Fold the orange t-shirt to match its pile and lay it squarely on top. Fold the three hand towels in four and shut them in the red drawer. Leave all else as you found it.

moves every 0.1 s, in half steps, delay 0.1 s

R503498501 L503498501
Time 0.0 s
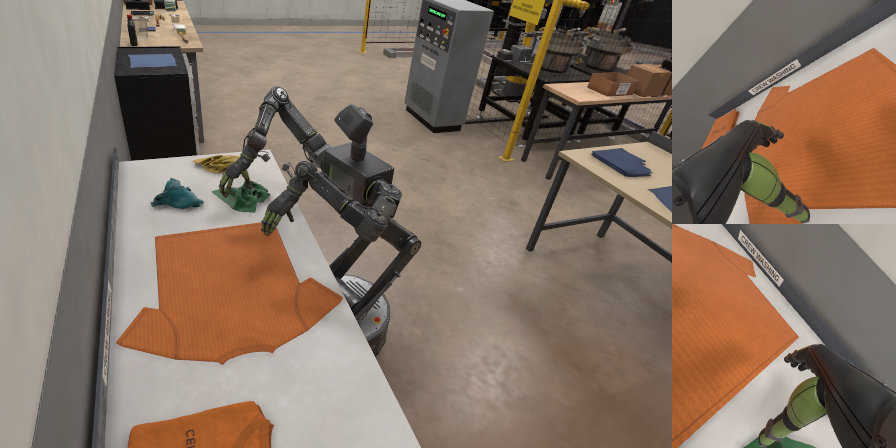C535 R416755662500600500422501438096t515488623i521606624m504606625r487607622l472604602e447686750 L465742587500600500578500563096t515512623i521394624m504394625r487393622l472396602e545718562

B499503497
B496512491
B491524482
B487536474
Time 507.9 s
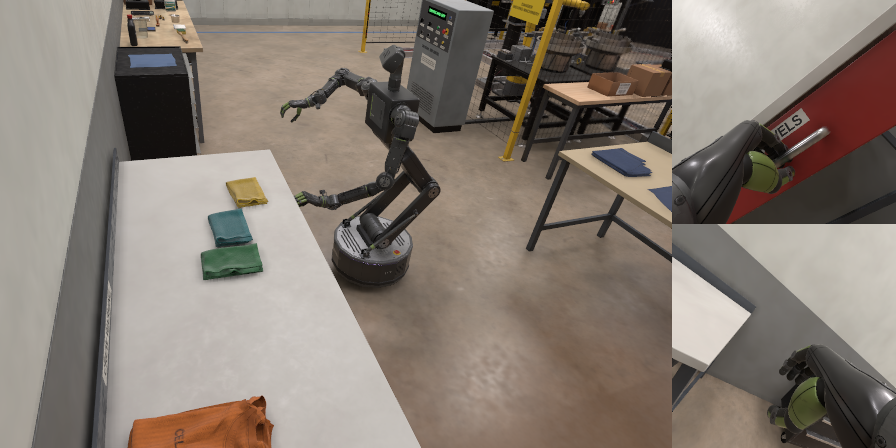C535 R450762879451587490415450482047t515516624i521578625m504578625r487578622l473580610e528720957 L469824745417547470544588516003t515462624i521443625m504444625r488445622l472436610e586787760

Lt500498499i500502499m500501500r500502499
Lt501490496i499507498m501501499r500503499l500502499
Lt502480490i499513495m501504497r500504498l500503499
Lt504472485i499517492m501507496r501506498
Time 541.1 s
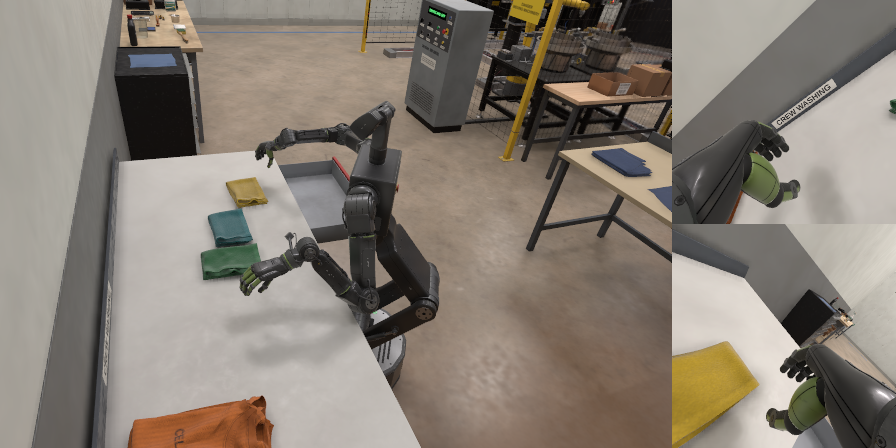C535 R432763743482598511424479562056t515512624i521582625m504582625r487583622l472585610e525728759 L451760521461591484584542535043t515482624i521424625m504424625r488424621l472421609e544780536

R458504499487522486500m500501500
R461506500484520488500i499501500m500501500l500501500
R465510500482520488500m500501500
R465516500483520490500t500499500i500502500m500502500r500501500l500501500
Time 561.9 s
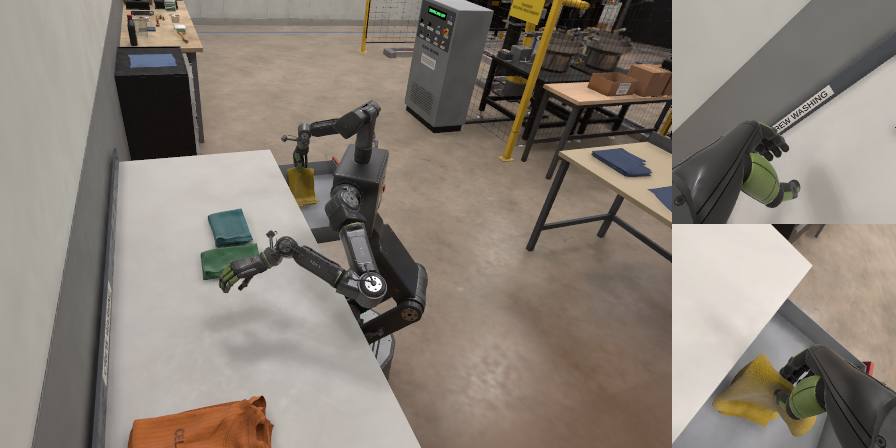C535 R473788773514591462468541586007t515538623i522559625m504561625r487555622l473556609e549714766 L434760523461591485584542533043t515482624i521424625m504424625r488424621l472421609e544743510

R486528532
R487530530497500499500
R489532529
R491532528498500501500
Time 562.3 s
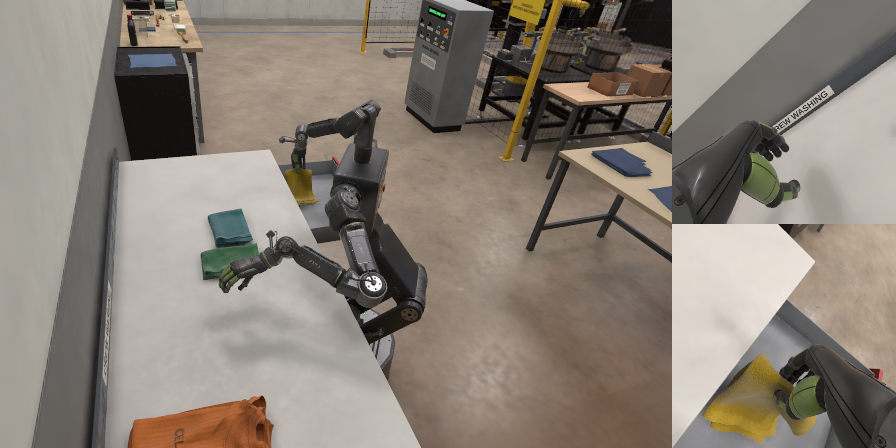C535 R471794780514591460469542585007t515538623i522559625m504561625r487555622l473556609e542713766 L434760523461591485584542533043t515482624i521424625m504424625r488424621l472421609e544743510

R490532526
R489534525500500500500
R491536524
R491536524
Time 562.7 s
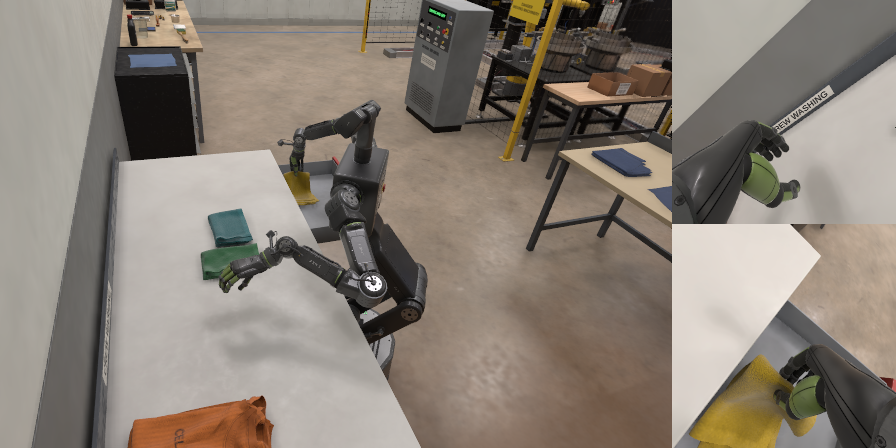C535 R468802786515590459469544584007t515538623i522559625m504561625r487555622l473556609e536715766 L434760523461591485584542533043t515482624i521424625m504424625r488424621l472421609e544743510

R493536523
R494538520
R495538518
R496540515e470516491
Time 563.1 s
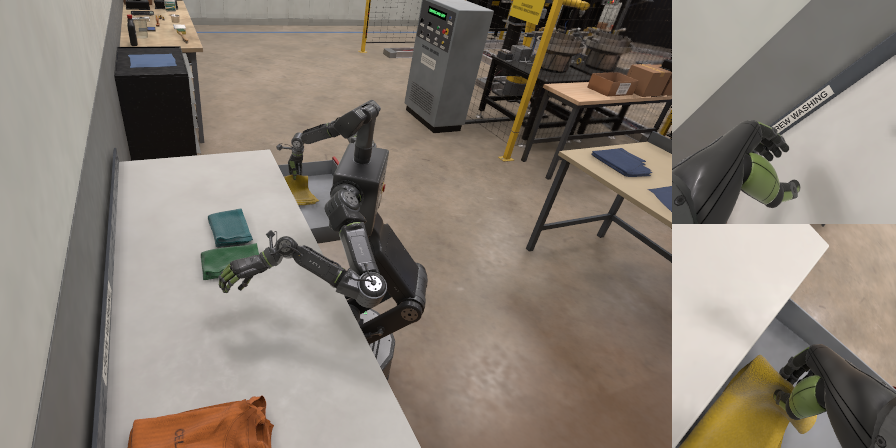C535 R466811791515590459469544584007t515538623i522559625m504561625r487555622l473556609e529719765 L434760523461591485584542533043t515482624i521424625m504424625r488424621l472421609e544743510

R497540512503500501500
R496538511
R496532506
R499524503
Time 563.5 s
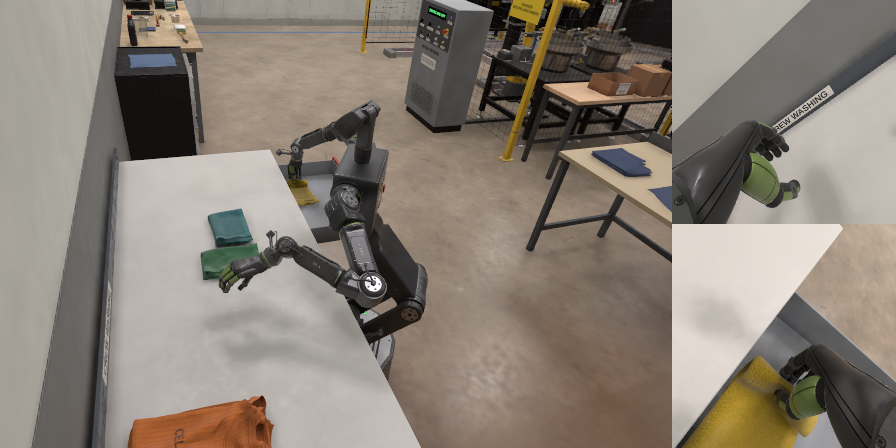C535 R465819794515590459469543585007t515538623i522559625m504561625r487555622l473556609e523723763 L434760523461591485584542533043t515482624i521424625m504424625r488424621l472421609e544743510

R501512502503500501500
hold
hold
hold
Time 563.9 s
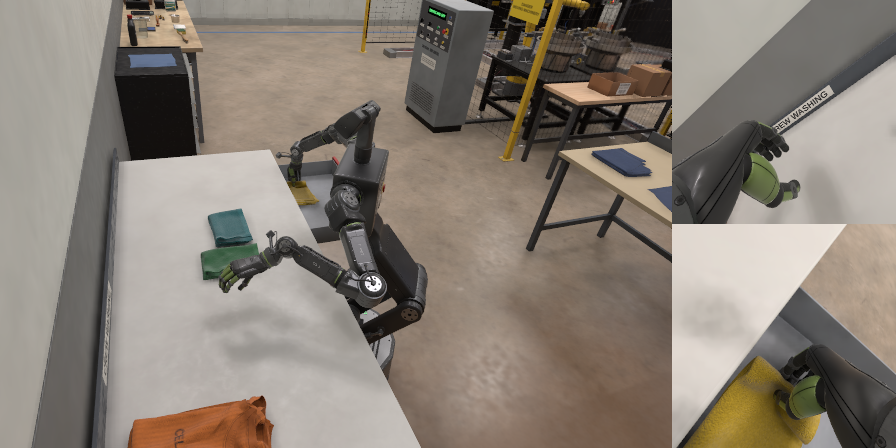C535 R465823795514591460469542585007t515538623i522559625m504561625r487555622l473556609e522726762 L434760523461591485584542533043t515482624i521424625m504424625r488424621l472421609e544743510

R498500501503502501500t502517494i499489496m501494498
R499500503505500502500t502515494m501495498
R499500503505500502500t501511497i499492498m500496499r500501500l500502500
R499498503507500501500t500500499i499500499m500501499r500507500l500507500
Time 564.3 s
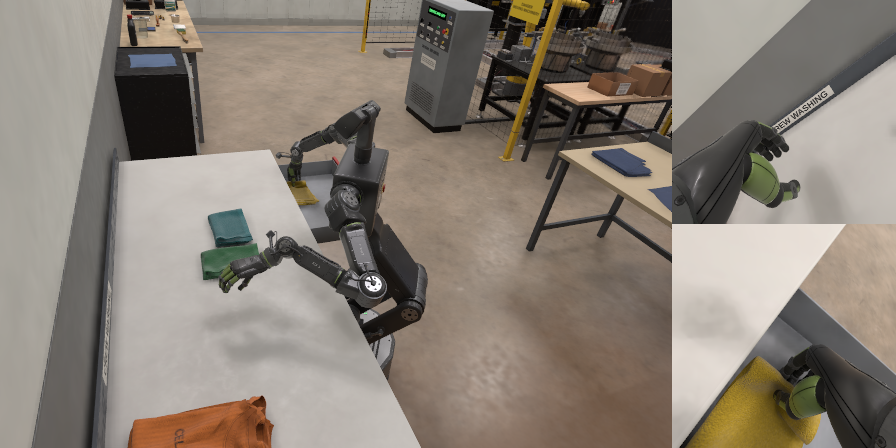C535 R465823795513591461469541586007t515538623i522559625m504561625r487555622l473556609e522725762 L434760523461591485584542533043t515482624i521424625m504424625r488424621l472421609e544743510

R499498503507500501500t500492501i499504500m500503500r500508500
R498498505508500503500t500491501i500505500m500504500r500508500l500508500
Rt500488501i500507500m500506500r500508500l500508500
R499500503505500502500t499490501i500506500r500507500l500507500
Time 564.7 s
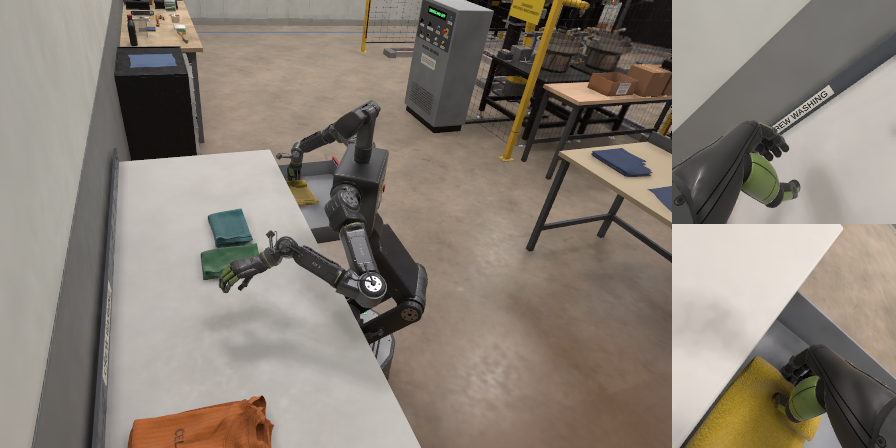C535 R464823796512594467468535588017t515532624i521564626m504564625r487562622l473563609e523724762 L434760523461591485584542533043t515482624i521424625m504424625r488424621l472421609e544743510

R499500503508500503500t499490500i500505500m500505500r500507500l500507500
R499498503508500503500t500495500i500504500m500504500r500505500l500506500
R499498503507500501500t500497500i500504500m500505500r500505500l500506500
R499498503507500501500t500497500i500505500m500505500r500505500l500505500e507502501
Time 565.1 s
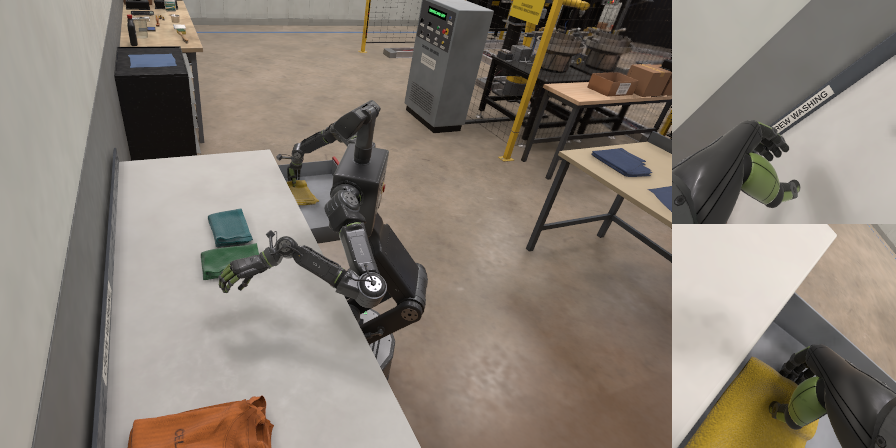C535 R464823797510595471467531589035t515521624i521570626m504570625r487571622l473573609e523724763 L434760523461591485584542533043t515482624i521424625m504424625r488424621l472421609e544743510

R497498503507500501500t500496500i500505500m500506500r500505500l500505500e509504500
R500498504506500504500t500496500i500505500r500504500l500504500
R499498503506500504500t500495500i500505500m500505500r500505500l500505500
R499496503507500501500t500496500i500504500m500504500r500505500l500505500
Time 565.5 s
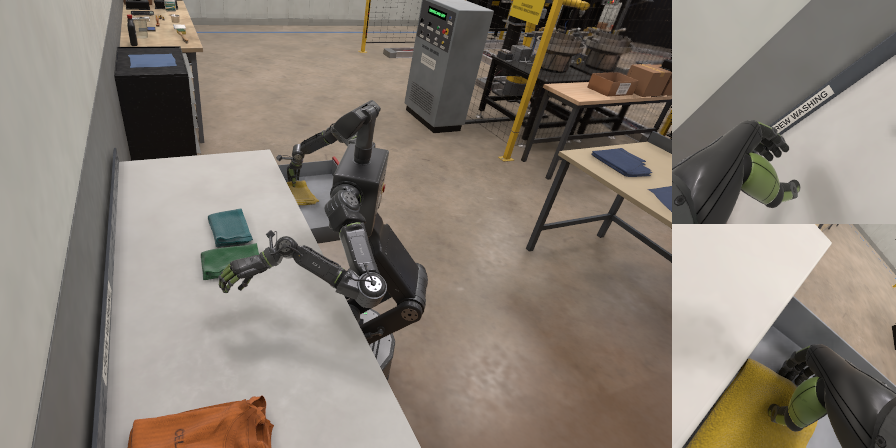C535 R464823798509597476467525591045t515517625i521577626m504577625r487577622l472579609e525724763 L434760523461591485584542533043t515482624i521424625m504424625r488424621l472421609e544743510

R500488504t500497500i500503500
R502476504504500500500t500496500i500503500m500504500r500503500l500503500
R500460504506500504500r500502500
R500450504506500504500i500503500r500502500l500502500
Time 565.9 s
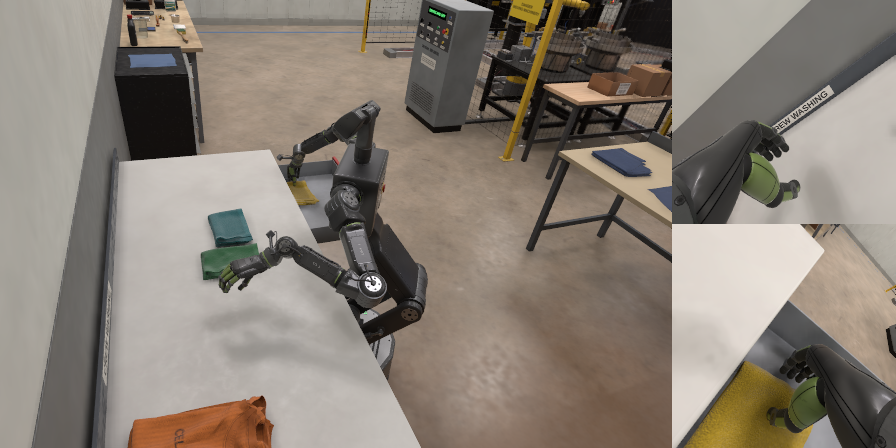C535 R464822799508598479467522592052t515513625i521581626m504581625r487581622l472584609e526723764 L434760523461591485584542533043t515482624i521424625m504424625r488424621l472421609e544743510

R503446501505500502500
R503446497504500500500t501499500m500501500r500502500
R503444492r500501500
R504446489503500501500t500499500m500501500r500501500l500501500
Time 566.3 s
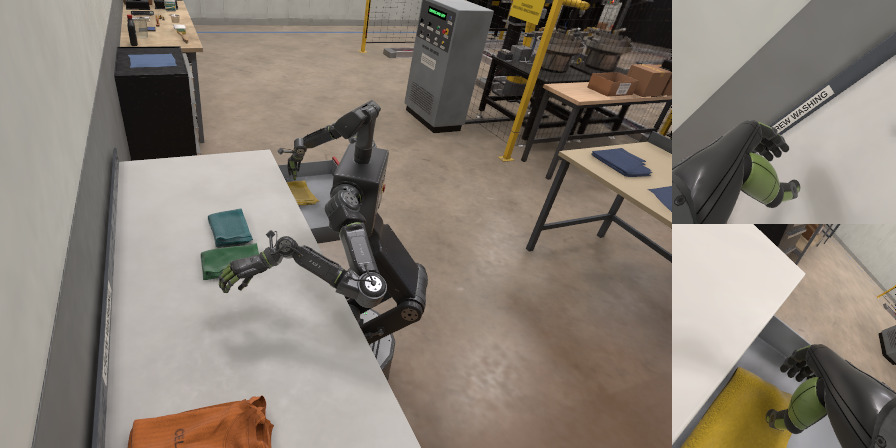C535 R464810799506599484466517593058t515510625i521584626m504583625r487584622l472586609e533718765 L434760523461591485584542533043t515482624i521424625m504424625r488424621l472421609e544743510

R507448486t500499500
R508448483t500499500i500501500m500501500r500501500
R507448482502500499500
R506448480503500501500
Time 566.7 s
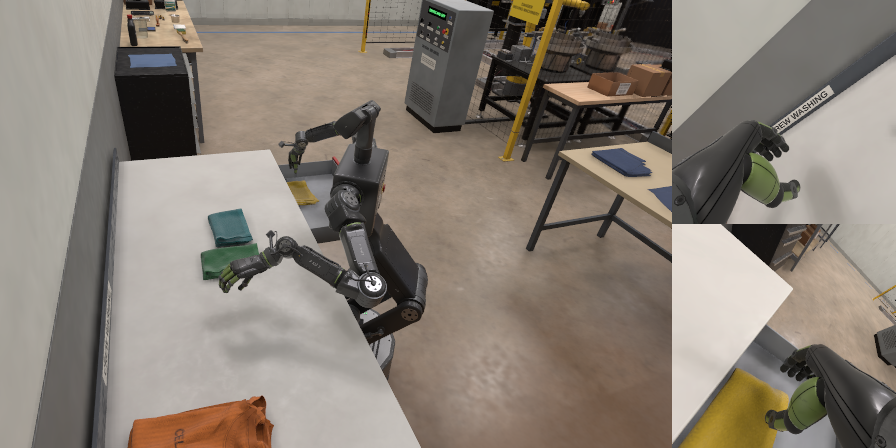C535 R465798797505599486466515593060t515509625i521584626m504584625r487585622l472587609e540715766 L434760523461591485584542533043t515482624i521424625m504424625r488424621l472421609e544743510

R506450478
R507452477502500499500
R507452475
R506454473
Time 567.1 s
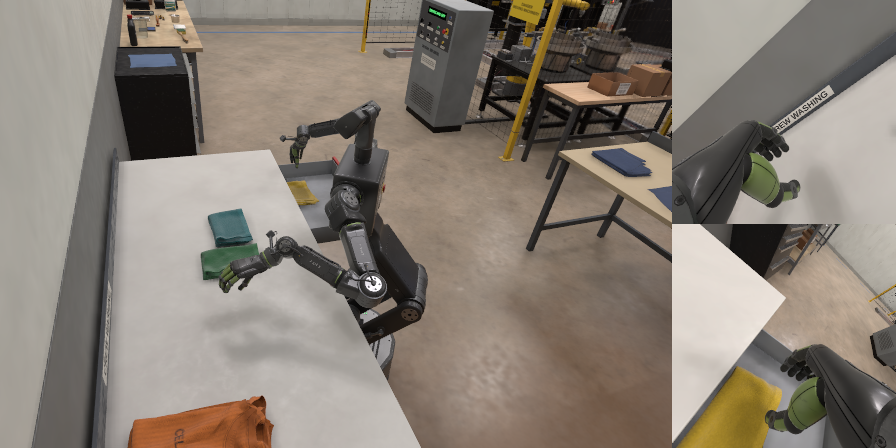C535 R467789793504599487466513593060t515509625i521585626m504585625r487585622l472587609e547714766 L434760523461591485584542533043t515482624i521424625m504424625r488424621l472421609e544743510

R506456469501500502500
R505456467503500501500
R504456465
R504460463
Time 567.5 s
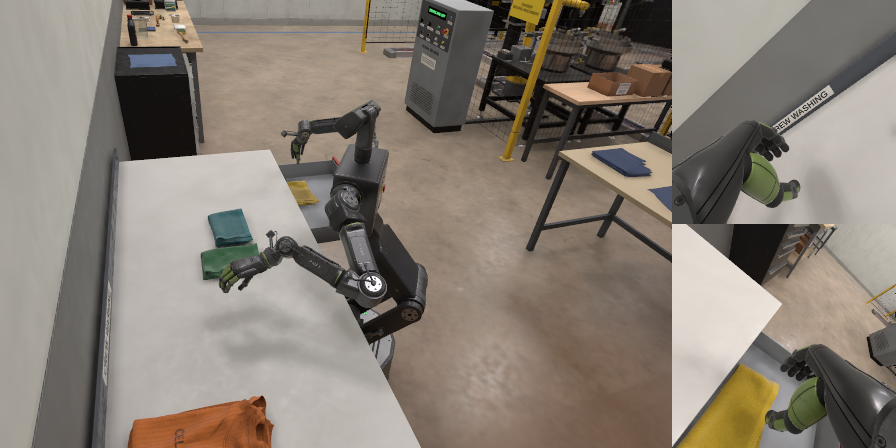C535 R468779787503599489466511593060t515509625i521585626m504585625r487585622l472587609e551714766 L434760523461591485584542533043t515482624i521424625m504424625r488424621l472421609e544743510

R504466470500500500500
R504476479
R501488488
hold
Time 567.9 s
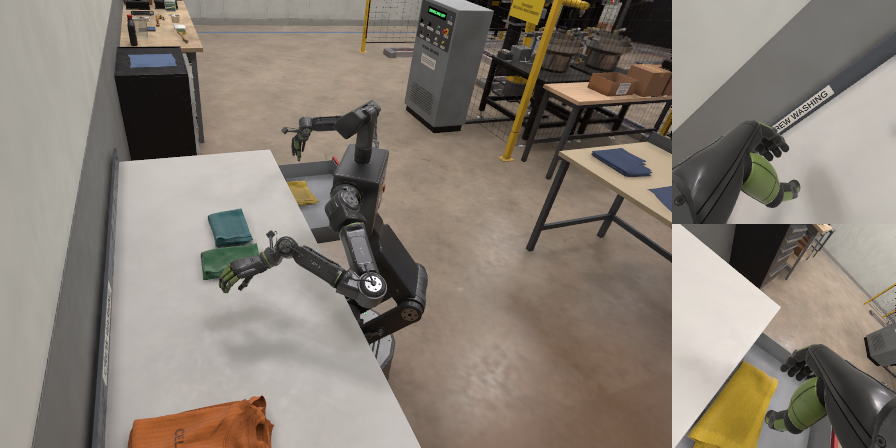C535 R470771780503599490466510594060t515509625i521585626m504585625r487585622l472587609e553713766 L434760523461591485584542533043t515482624i521424625m504424625r488424621l472421609e544743510

hold
hold
hold
R487494486
R474490470
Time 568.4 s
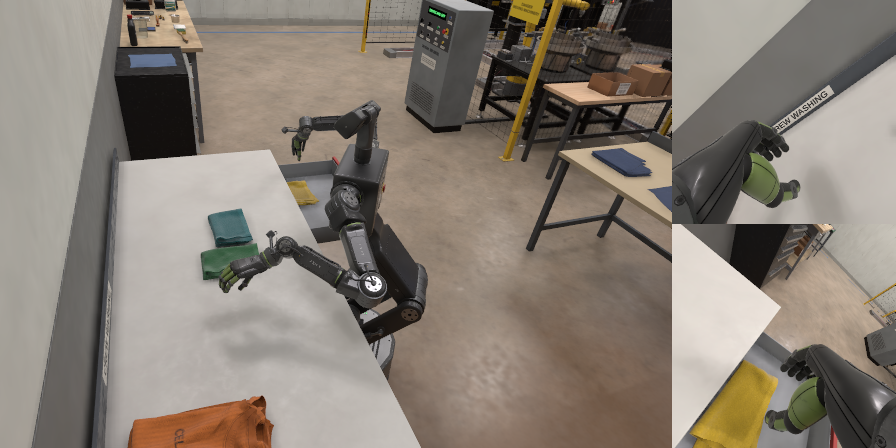C535 R470771780503599490466511594060t515509625i521585626m504585625r487585622l472587609e553713766 L434760523461591485584542533043t515482624i521424625m504424625r488424621l472421609e544743510

R458486455
R449484444e445474500
R446482436e434474499
R446480436e435478496
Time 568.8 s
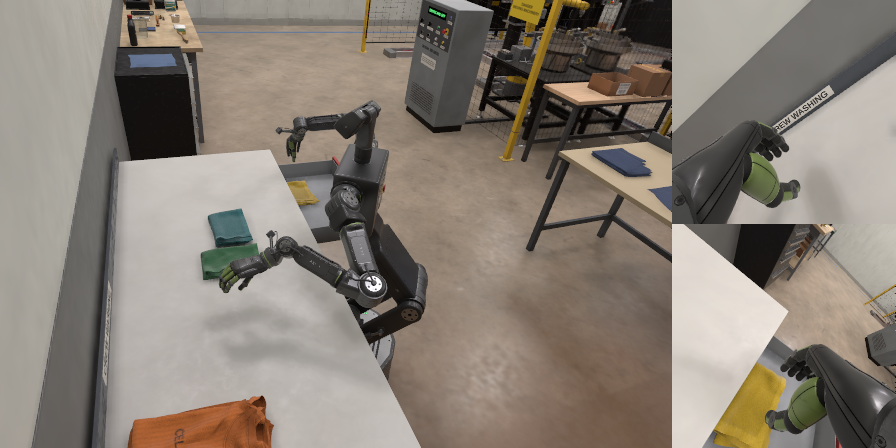C535 R462768770504599490466511593060t515509625i521585626m504585625r487585622l472587609e545710766 L434760523461591485584542533043t515482624i521424625m504424625r488424621l472421609e544743510

R449486435e433482492
R449484435e432482489
R449486435e433484486
R450490437e430480480
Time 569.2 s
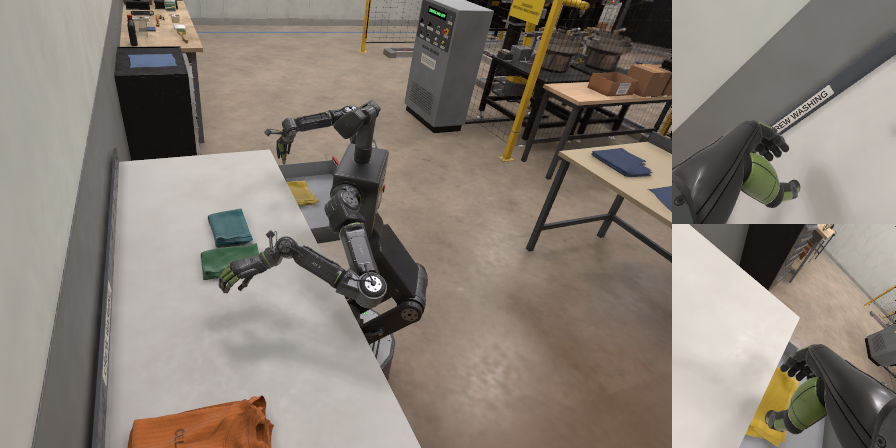C535 R451765756504599490466511594060t515509625i521585626m504585625r487585622l472587609e530706764 L434760523461591485584542533043t515482624i521424625m504424625r488424621l472421609e544743510

R451494434
R451494434
R453496433
R453498433497500499500
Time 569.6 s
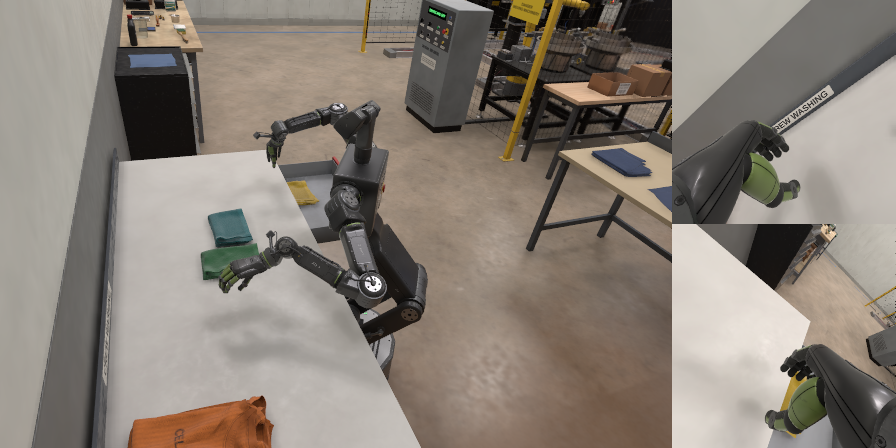C535 R441763742504599490466511594060t515509625i521585626m504585625r487585622l472587609e515703759 L434760523461591485584542533043t515482624i521424625m504424625r488424621l472421609e544743510

R453498433
R455500432496500500500e439490461
R454500431496498500500
R457498432496498500500
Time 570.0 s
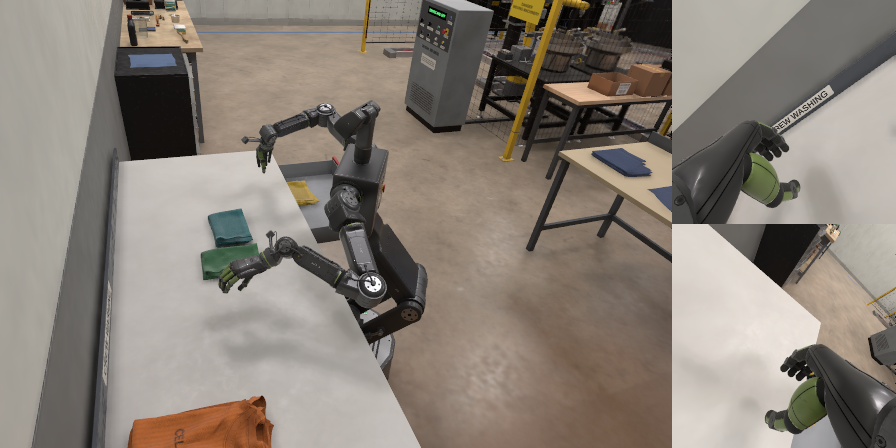C535 R431763727504599488467513593060t515509625i521585626m504585625r487585622l472587609e501701751 L434760523461591485585542533043t515482624i521424625m504424625r488424621l472421609e544743510

R458500429496500500500
R459502431496500500500
R459502431496500500500
R459500433497500499500e451500443
